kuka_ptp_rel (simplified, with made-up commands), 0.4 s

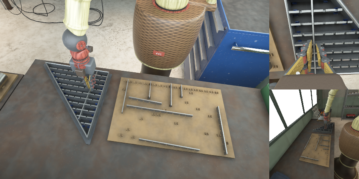R joints 34 27 48 84 -1 20 -38, 458 -289 58, -1 0 -100, 9 -100 0, 12. Torso joints 384. Camera 856 15 714, -55 -11 -83, -26 97 4

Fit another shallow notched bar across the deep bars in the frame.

PTP_REL {A1 -4.48, A2 -4.62, A3 0.71, A4 4.20, A5 0.03, A6 -0.25, A7 10.97}
GRIP(12.6)
